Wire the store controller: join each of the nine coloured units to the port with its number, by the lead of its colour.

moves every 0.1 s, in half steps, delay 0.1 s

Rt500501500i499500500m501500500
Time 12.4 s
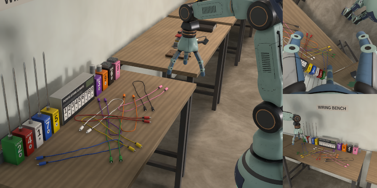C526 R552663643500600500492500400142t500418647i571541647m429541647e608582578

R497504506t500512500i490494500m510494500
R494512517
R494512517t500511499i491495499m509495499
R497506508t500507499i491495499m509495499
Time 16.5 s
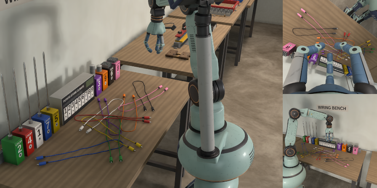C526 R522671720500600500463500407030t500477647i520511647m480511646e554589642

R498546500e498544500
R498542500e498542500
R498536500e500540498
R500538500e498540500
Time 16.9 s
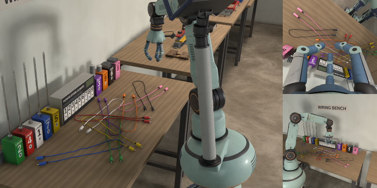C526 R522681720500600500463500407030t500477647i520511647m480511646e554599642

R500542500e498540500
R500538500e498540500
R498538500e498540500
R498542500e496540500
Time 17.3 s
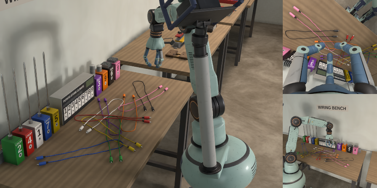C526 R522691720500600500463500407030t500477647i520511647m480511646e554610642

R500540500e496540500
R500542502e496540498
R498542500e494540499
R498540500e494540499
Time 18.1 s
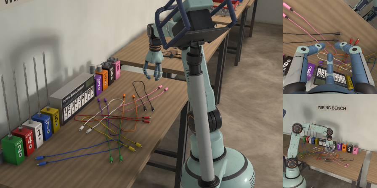C526 R521708720500600500463500407030t500477647i520511647m480511646e552626641

R500532500e493542495
R502524500e493538493
Re497522494
R500502500
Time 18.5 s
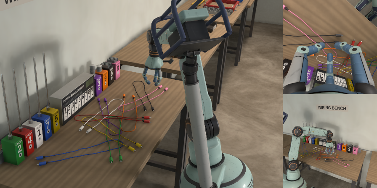C526 R521715720500600500463500407030t500477647i520511647m480511646e550636639

hold
hold
hold
hold
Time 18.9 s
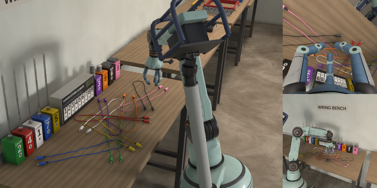C526 R521715720500600500463500407030t500477647i520511647m480511646e550636640

R478506502502514502500
R454510507506534501500
R444512508510562501500
R442512506513586505500
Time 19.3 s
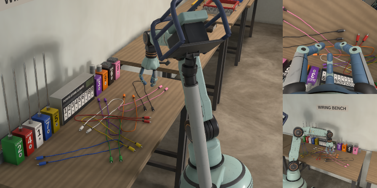C526 R515717721500600503446503416030t500477647i520511647m480511646e549636641

R444512506513596509500
R446512508513600513500
R448510507512600517500
R450510505512600521500
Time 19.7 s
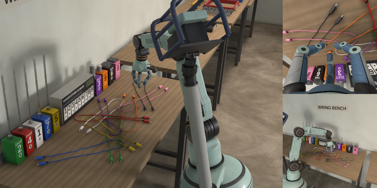C526 R503719723499599513403503474030t500477647i520511647m480511647e547637641

R452512507510600523500
R452512507509602525500
R454512507507602527500
R454512505507602531500
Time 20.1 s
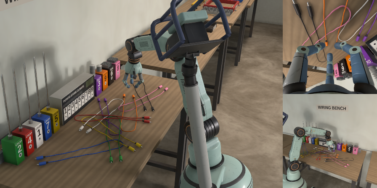C526 R492721725496597523413485548030t500477647i520511647m480511647e545638642

R454514505506600536500
R456514505504598538500
R454514507502598540500
R454514507500598542500
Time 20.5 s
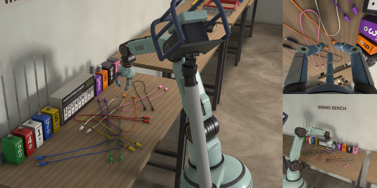C526 R482724726491595531476468591030t500477647i520511647m480511647e542639643

R454516507499596544500
R452518507495596547500
R452520507493594549500
R450522507491594551500
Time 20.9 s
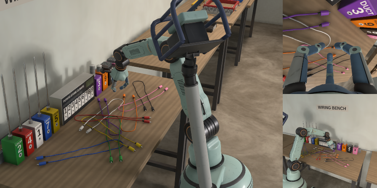C526 R470728728484591538561479576030t500477647i520511647m480511647e538641646

R450528505489592549500
R454530505489584545500
R466532505491558533500
R480528504494532519500
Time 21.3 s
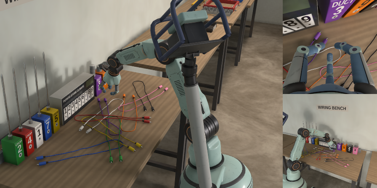C526 R461734729480589542595506532030t500477647i520511647m480511647e534644648

R492516501497514506500
R498506500498504502500
R500502500
R500500500
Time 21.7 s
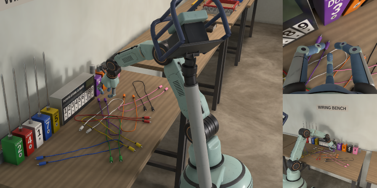C526 R459737729479589542597512522030t500477647i520511647m480511647e531646650

R500500500
R500508498500498500500
R500518498
R498522498500498500500
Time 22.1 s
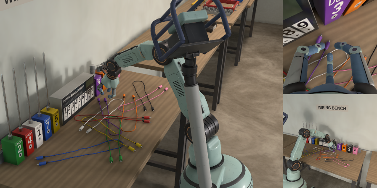C526 R459738729479589541597512523030t500477647i520511647m480511647e531646650

R498522498500496500500
R500522500
R502524500
R500520500
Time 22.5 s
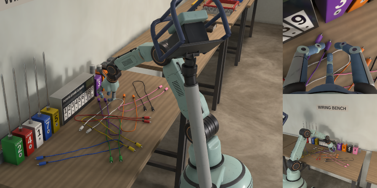C526 R459743729478589541596512525030t500477647i520511647m480511647e530647651

R500518500t500505500i495497500m504498500
R500516500
R498516500t500505500
R498516502t500505500i495497500m502498501
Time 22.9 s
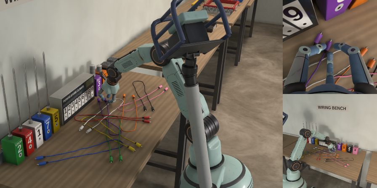C526 R459746728478589541596512525020t500481647i516509647m486509645e529648652

R498516502t500505500i495497500
R498518504t500501500i495497500m499499503
R498518504t500499500i495497500m498499503
R498520504i495497500m493501503
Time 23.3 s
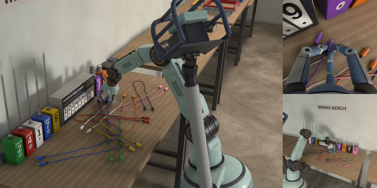C526 R459747728478588541596513525011t500483647i511506647m492507644e528648652

R498522504i495497499m492502503
Rt500504499i498499499m495501503
Rt500508497i494496496m498498502
Rt500511495i490494493m502496500
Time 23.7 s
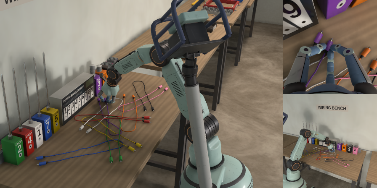C526 R459748728478588541596513525009t500481648i508505647m495506642e528648652

Rt500512495i489493493m503496500
hold
hold
hold
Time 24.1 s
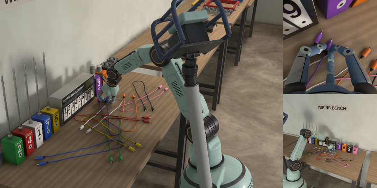C526 R459748728478588541596513525007t500481647i508505647m496505642e528648652

hold
Rt500519491i480488486m510491493
R500508504t500529482i469482471m521485481
R500498504t500534477i464479463m526482474
R500476504
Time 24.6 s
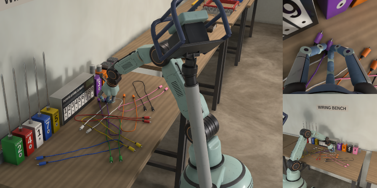C526 R459748728478588541596513525006t500482647i507505646m496505642e528648652

R500454504500498498500
R505450508500486496500t500531480
R510458515499472494500
R517468526499458492500
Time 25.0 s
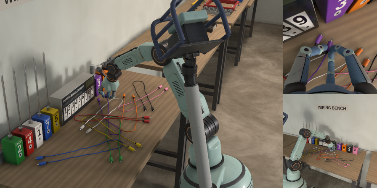C526 R459741729478589540595511529005t500484645i506506646m497507642e531646651

R522478534499450492500
R522490542499446494500
R519498544500444498500
R510508543502444502500
